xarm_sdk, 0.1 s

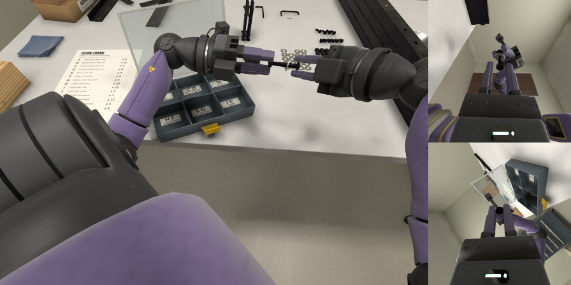R 427 193 166, 6 90 -43, -44 -36 -82, 14. L 389 243 163, 63 -77 -1, -9 -8 99, 22. Camera 110 56 403, 34 41 -85, 76 -65 0
right.set_servo_cartesian([426.5, 192.6, 165.5, -117.7, 22.1, -15.1])
right.set_gripper_position(170)
left.set_servo_cartesian([389.1, 242.8, 162.8, 90.4, -7.1, 39.3])
left.set_gripper_position(273)

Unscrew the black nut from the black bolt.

right.set_servo_cartesian([426.5, 192.6, 165.7, -117.6, 22.1, -15.1])
right.set_gripper_position(0)
left.set_servo_cartesian([389.3, 242.3, 162.8, 90.7, -35.0, 38.7])
